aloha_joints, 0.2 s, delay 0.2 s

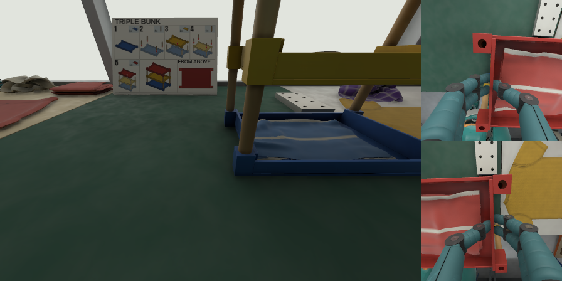R joints 151 93 -103 108 -62 98 -48, 434 -312 272, 1 0 -100, 3 -100 0, 0, tips 0 -7 144, 12 9 146, -12 9 146. L joints 139 35 -76 86 -64 97 -6, 430 -59 271, 0 -1 -100, 1 -100 1, 0, tips 0 7 144, 12 -8 146, -12 -8 146. Torso joints 399. Base. Head 0 32. Camera 187 0 147, 85 0 -53, 0 -100 0
[2.423, 0.616, -1.319, 1.498, -1.117, 1.685, -0.111, 0.00, 0.000, 0.007, 0.144, 0.012, -0.008, 0.146, -0.012, -0.008, 0.146, 2.633, 1.625, -1.804, 1.891, -1.085, 1.706, -0.838, 0.00, 0.000, -0.007, 0.144, 0.012, 0.009, 0.146, -0.012, 0.009, 0.146, 0.399, 0.000, 0.000, 0.000, 0.001, 0.558]

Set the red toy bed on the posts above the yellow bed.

[2.409, 0.614, -1.325, 1.508, -1.126, 1.673, -0.107, 0.00, 0.000, -0.020, 0.127, 0.012, 0.016, 0.134, -0.012, 0.016, 0.134, 2.629, 1.624, -1.803, 1.886, -1.083, 1.705, -0.841, 0.00, 0.000, 0.020, 0.127, 0.012, -0.015, 0.133, -0.012, -0.016, 0.133, 0.398, 0.000, 0.000, 0.000, 0.001, 0.557]
